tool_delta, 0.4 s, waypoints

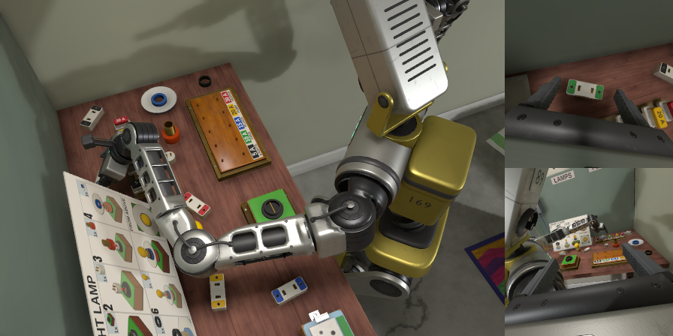R 311 668 840, -88 8 -46, -46 1 89, 110. L -376 898 582, -65 76 5, 8 0 100, 92. Base. Camera 966, 0 83 55, 100 0 0

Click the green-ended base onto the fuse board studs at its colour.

L478498546501500499500 B500500500
